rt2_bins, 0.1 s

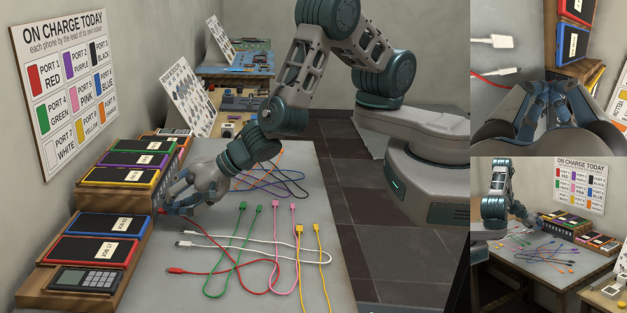R 665 120 48, 76 4 -65, 49 -69 53, 2, tips 0 -10 159, 11 0 158, 0 11 158, -11 0 159. Base. Camera 433 862 530, 11 -90 -42, -99 -12 0

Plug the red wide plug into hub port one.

0 128 128 129 128 128 128 255 128 128 128 128 128 128 128 128 128 128 128 128 128 128 128
